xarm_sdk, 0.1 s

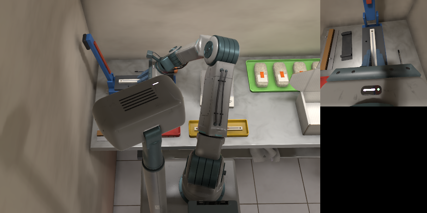R 575 236 937, 0 74 -67, 100 0 0, 15. Base. Camera -448 110 2315, 54 3 -84, 0 -100 -3
arm.set_servo_cartesian([575.2, 236.1, 937.3, -179.9, -47.6, 89.8])
arm.set_gripper_position(114)
base.move(0.0, 0.0, 0.0)

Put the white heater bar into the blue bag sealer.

arm.set_servo_cartesian([575.2, 236.2, 936.2, -179.9, -47.6, 89.8])
arm.set_gripper_position(238)
